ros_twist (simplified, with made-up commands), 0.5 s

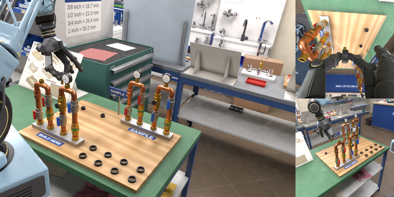R 529 529 261, 12 -31 -94, 95 31 1, 11, tips 0 -18 175, 30 96 176, 0 16 178, -30 101 174. Base. Camera -1 -558 718, 65 63 -42, 72 -69 9

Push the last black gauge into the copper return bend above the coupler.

twist: {linear: {x: -0.170, y: -0.052, z: 0.140}, angular: {x: 0.00, y: 0.00, z: 0.00}}
gripper: {position: 0.000}
thumb: {thumb_x: 0.000, thumb_y: 0.000, thumb_z: 0.000}
index: {index_x: 0.000, index_y: 0.000, index_z: 0.000}
middle: {middle_x: 0.000, middle_y: 0.000, middle_z: -0.002}
ring: {ring_x: 0.000, ring_y: -0.007, ring_z: 0.004}
cmd_vel: {linear: {x: 0.000, y: 0.000}, angular: {z: 0.000}}
